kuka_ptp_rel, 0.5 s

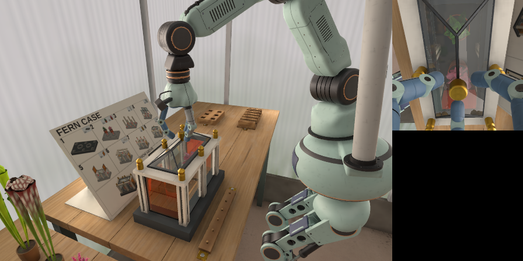R joints -45 25 88 -8 62 81, 370 368 231, 0 -2 -100, 84 -54 1, 37, tips 0 -27 146, 23 13 146, -23 13 146. Torso joints 250. Base. Camera 99 879 504, 37 -83 -42, -92 -40 -2

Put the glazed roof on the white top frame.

PTP_REL {A1 -2.76, A2 -5.60, A3 -1.66, A4 0.16, A5 7.55, A6 1.74}
GRIP(38.0)
SET_thumb({thumb_x 0.0, thumb_y 0.8, thumb_z 1.1})
